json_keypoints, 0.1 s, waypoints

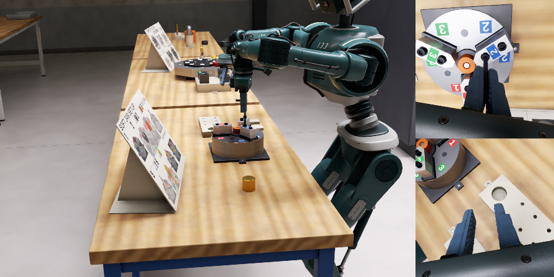R 402 -302 199, 31 55 -77, 86 -50 -1, 26. L 383 13 176, 0 1 -100, 28 96 1, 6. Base. Camera 671 1836 692, -8 -94 -32, -100 9 -2
{"right": {"points": [364.5, -368.1, 292.0, 382.1, -290.5, 199.3, 421.8, -313.7, 198.8]}, "left": {"points": [383.3, 12.3, 295.8, 386.8, 25.6, 175.9, 379.5, 1.0, 175.7]}, "base": [0.0, 0.0, 0.000]}

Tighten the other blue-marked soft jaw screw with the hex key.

{"right": {"points": [363.3, -366.8, 292.4, 382.0, -289.5, 199.7, 421.5, -312.9, 199.5]}, "left": {"points": [380.7, 9.1, 297.8, 389.4, 14.7, 177.8, 372.2, 4.3, 177.8]}, "base": [0.2, 0.1, 0.000]}
